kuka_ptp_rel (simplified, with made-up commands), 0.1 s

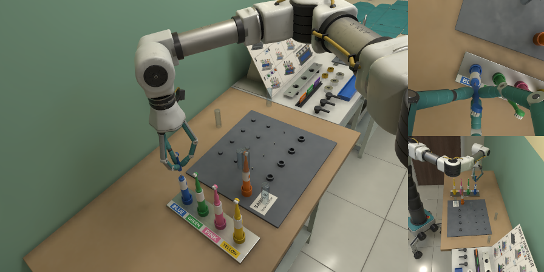R joints 80 86 -84 98 -92 86 63, 420 -484 1030, 0 0 -100, -63 78 0, 6, tips 0 -10 197, 8 5 198, -7 4 198. Torso joints 468. Base. Camera 283 50 1610, 8 -74 -67, -99 0 -11

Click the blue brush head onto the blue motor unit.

GRIP(17.0)
